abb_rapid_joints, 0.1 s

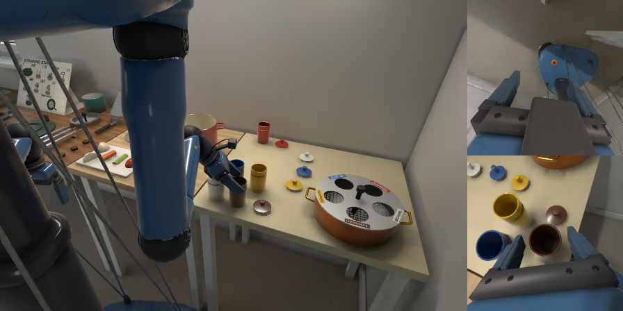R joints -1 -23 129 -40 -98 -106, 312 -352 94, 10 -63 -77, -99 -15 0, 82. L joints 12 -32 138 0 -106 -12, 231 248 63, 0 0 -100, 0 -100 0, 94. Torso joints 677. Base. Camera -376 -369 627, 85 4 -53, 5 -100 1
T_ROB_R: MoveAbsJ [-1.5,-22.7,128.9,-39.9,-97.6,-105.8], vmax, fine, tool0;
T_ROB_R: g_MoveTo 82.0;
T_ROB_L: MoveAbsJ [11.8,-32.0,138.1,-0.2,-106.2,-11.9], vmax, fine, tool0;
T_ROB_L: g_MoveTo 94.0;
Set_torso [676.8];
Set_base [0.0,0.0,0.0];

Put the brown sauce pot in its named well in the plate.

T_ROB_R: MoveAbsJ [-1.7,-22.9,127.6,-39.8,-96.5,-104.6], vmax, fine, tool0;
T_ROB_R: g_MoveTo 47.0;
Set_base [0.0,-0.1,0.0];
